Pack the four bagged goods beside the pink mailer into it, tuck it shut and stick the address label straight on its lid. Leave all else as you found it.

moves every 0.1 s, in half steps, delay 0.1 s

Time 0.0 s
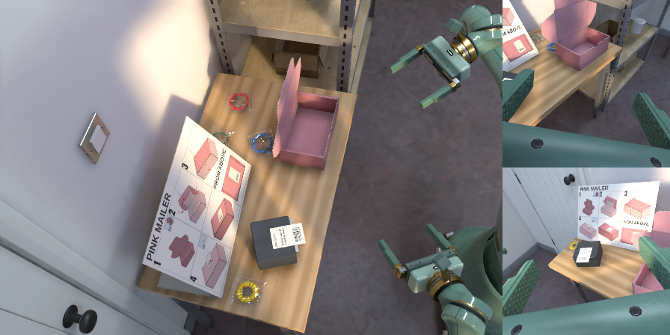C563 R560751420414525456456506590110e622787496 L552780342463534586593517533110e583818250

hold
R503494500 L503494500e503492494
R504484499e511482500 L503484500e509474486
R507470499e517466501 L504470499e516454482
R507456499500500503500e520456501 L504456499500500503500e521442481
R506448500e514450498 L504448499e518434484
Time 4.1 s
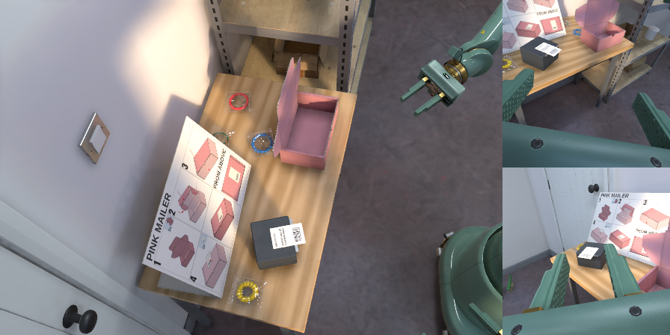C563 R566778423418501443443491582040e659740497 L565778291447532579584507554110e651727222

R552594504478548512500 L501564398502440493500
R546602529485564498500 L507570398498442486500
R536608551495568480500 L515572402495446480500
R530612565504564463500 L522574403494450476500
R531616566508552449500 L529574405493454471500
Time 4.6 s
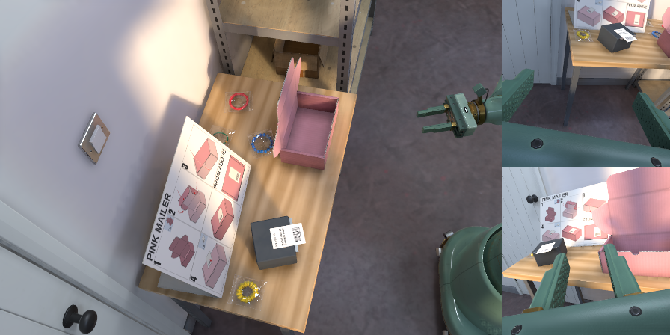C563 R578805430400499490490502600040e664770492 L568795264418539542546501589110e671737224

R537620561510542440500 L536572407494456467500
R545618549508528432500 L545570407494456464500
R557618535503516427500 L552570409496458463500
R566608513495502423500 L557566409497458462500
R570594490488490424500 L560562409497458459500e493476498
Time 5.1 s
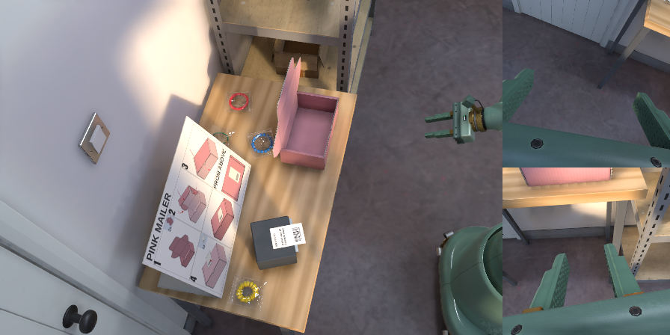C563 R590837442418554517515491599040e668775489 L579814239424565507507497600110e680738228

R562568476486484437500 L565554408500454456500e482470495
R548540472483482455500 L566548406505450455500e466462490
R526516478487488474500 L559534416506452459500
R507504490492494488500 L541520435504460469500
R499498499 L521510461504472480500
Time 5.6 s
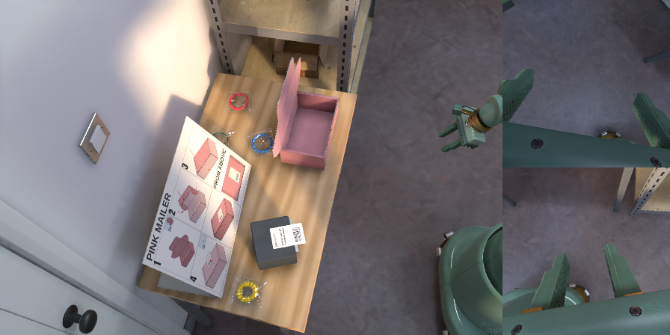C563 R603850437445584501500498600040e664770492 L595826218452587485468498595110e674730226

R499498501500500500500 L506502483
hold
hold
hold
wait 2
B502500497
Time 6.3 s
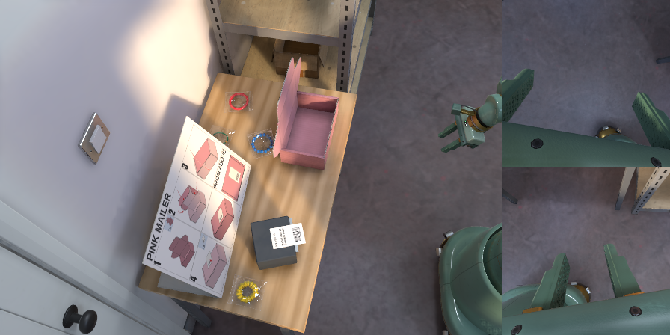C563 R602850437447585500499499600040e663769492 L597827213462591481457500590110e670728225

B506500492
B511499486
B515498481
B518498476
B522498471
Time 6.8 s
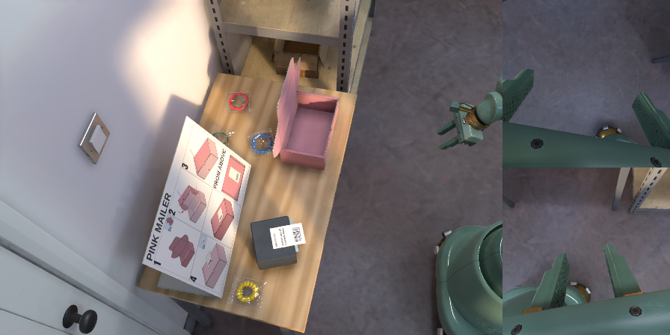C563 R601850440447585502503499600040e664769493 L588827216461591483460500592110e661728226

B526498466
B529497462
B531497459
B534497456
B536496453
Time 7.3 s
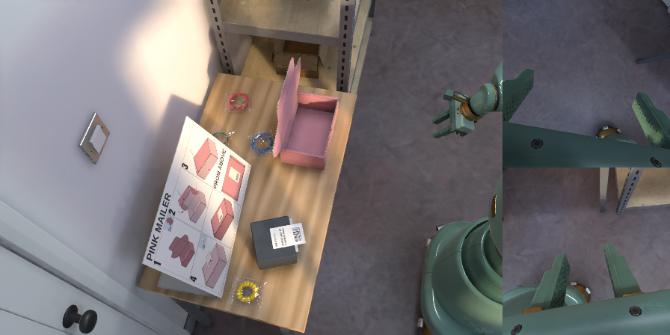C563 R599850451447585509515499599040e668769495 L557827231459591488472500596110e631728231

B537496451
B538496450
B539496449
B539495449
B539495450
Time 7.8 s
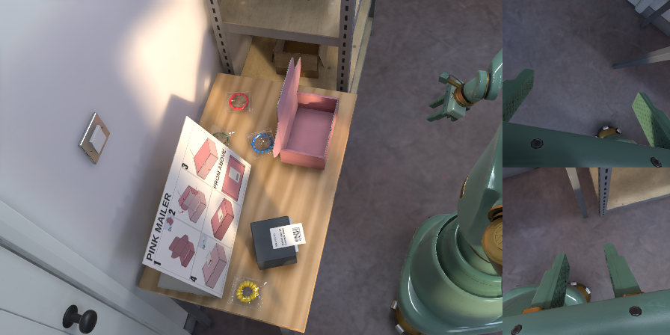C563 R597850465449585517531499595040e674769498 L521827254458591495488500599110e589728245

B538496451
B536496452
B534496454
B532497458
B530497461
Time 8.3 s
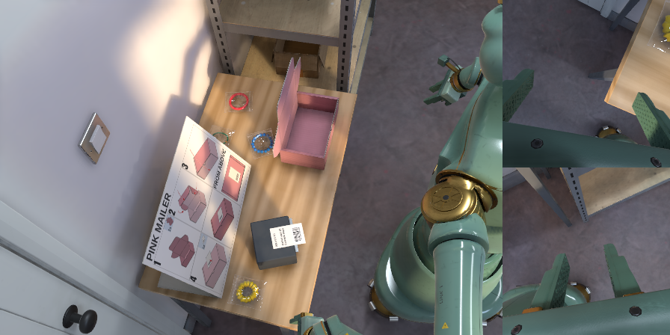C563 R599850481453585526548499588040e680769500 L485827288458591502506500600110e551728266

B527497465
B523498469
B520499474
B516499480
B512499485
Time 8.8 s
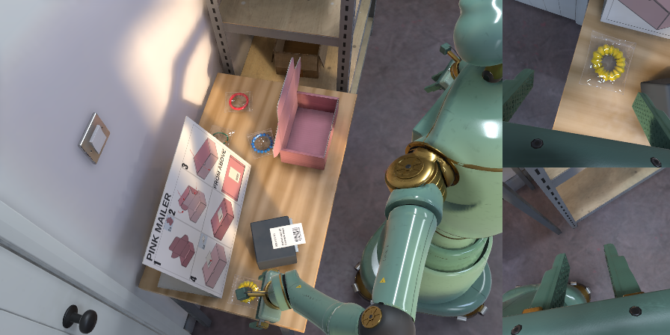C563 R602850493458585532560499580040e684769500 L462827318458591508520500598110e528728284

B507499490
B503500495
hold
hold
hold
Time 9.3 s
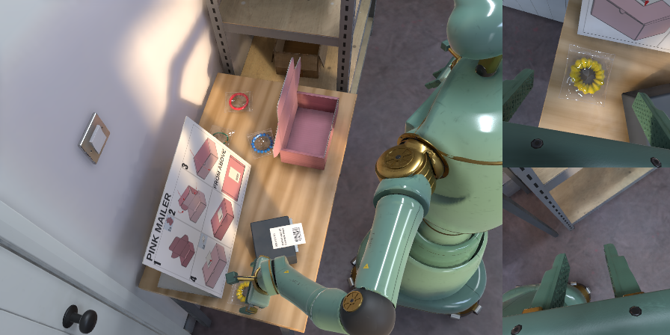C563 R603850496459585534562499578040e685769500 L457827325459591510523500597110e522728289

hold
L489520502
L474542505500498500500
L463560507500496500500
L461566508500494500500
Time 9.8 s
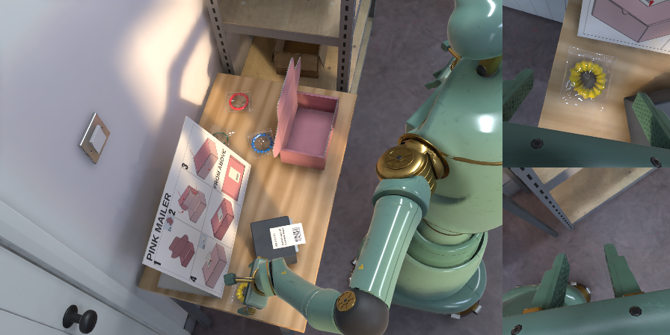C563 R603850495459585534562499578040e685769500 L455832325459591510523500597110e518731290

L470562506
L480552505
L491544502e477530513
L496536501
L500524500
